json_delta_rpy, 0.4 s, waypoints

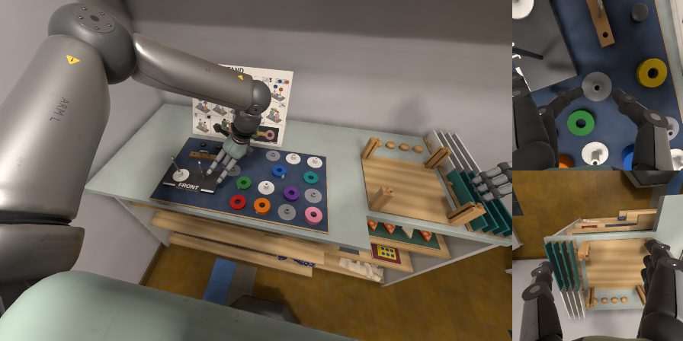R 473 -505 240, 0 0 -100, 0 100 0, 126, tips 0 -75 145, 23 74 147, 0 74 147, -23 74 147. L 589 197 70, 15 31 -94, 91 -41 1, 40, tips 0 29 145, 23 -100 132, 0 -28 146, -23 -101 131. Base. Head 12 50. Camera 130 13 596, 63 13 -77, 20 -98 0

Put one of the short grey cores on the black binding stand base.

{"right": {"position": {"x": -0.1, "y": 0.2, "z": 0.2}, "rotation": {"roll": -0.1, "pitch": -0.1, "yaw": 0.0}}, "left": {"position": {"x": 0.4, "y": 0.5, "z": -18.8}, "rotation": {"roll": 0.1, "pitch": 0.1, "yaw": -0.1}, "grip": 0.24, "thumb": {"thumb_x": 0.0, "thumb_y": -6.1, "thumb_z": 0.0}, "index": {"index_x": 0.0, "index_y": -2.7, "index_z": -2.6}, "middle": {"middle_x": 0.0, "middle_y": 5.1, "middle_z": 0.0}, "ring": {"ring_x": 0.0, "ring_y": -2.3, "ring_z": -2.2}}, "base": {"forward": 0.0, "left": -0.1, "turn_left": 0.0}, "head": {"pan": -0.1, "tilt": 0.0}}
